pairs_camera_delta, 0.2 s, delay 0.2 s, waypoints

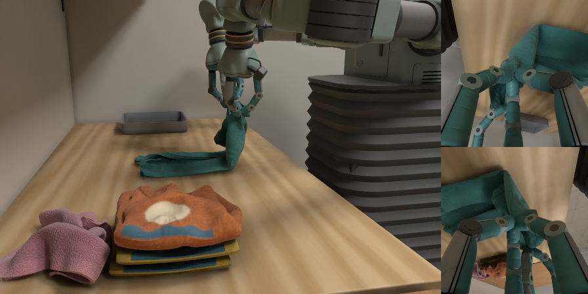R 19 -111 1041, 12 99 0, 81 -10 -58, 0, tips 0 -7 143, 4 4 143, -6 2 143. L 44 -84 943, 3 87 49, -56 42 -71, 1, tips 0 9 144, 7 -6 143, -5 -6 143. Base. Camera 289, 0 -97 -24

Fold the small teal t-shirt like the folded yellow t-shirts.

R: position x=-28 y=-2 z=-6 rotation rx=+0.0 ry=+0.1 rz=-0.3 grip=+20 thumb thumb_x=+0 thumb_y=+19 thumb_z=-12 index index_x=-22 index_y=-14 index_z=-19 middle middle_x=+24 middle_y=-12 middle_z=-19 | L: position x=-27 y=-2 z=-6 rotation rx=+0.0 ry=+0.0 rz=-0.3 grip=+16 thumb thumb_x=+0 thumb_y=-19 thumb_z=-12 index index_x=-22 index_y=+15 index_z=-19 middle middle_x=+23 middle_y=+16 middle_z=-20 | base forward=+0 left=+0 turn_left=+0.0
